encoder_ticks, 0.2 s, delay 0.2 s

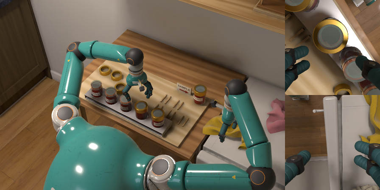R joints 132 103 -68 116 121 -111 49, 379 -336 213, 0 0 -100, 100 0 0, 63, tips 0 -41 146, 12 40 146, -12 40 147. L joints 123 62 -60 117 -68 102 -132, 404 99 143, 0 -1 -100, -76 64 -1, 67, tips 0 42 145, 12 -42 147, -12 -41 146. Torso joints 365. Base. Camera -513 -597 1383, 55 40 -73, 56 -83 -4
3548,3219,1277,3365,3425,784,2610,63,0,-41,146,12,40,146,-12,40,147,3446,2748,1366,3383,1271,3208,541,67,0,42,145,12,-42,147,-12,-41,146,365,0,0,2048

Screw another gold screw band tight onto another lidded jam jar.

3551,3218,1279,3362,3427,780,2611,63,0,-41,146,12,40,146,-12,40,147,3463,2875,1297,3349,1276,3186,976,68,0,42,145,12,-42,147,-12,-42,146,363,0,0,2048
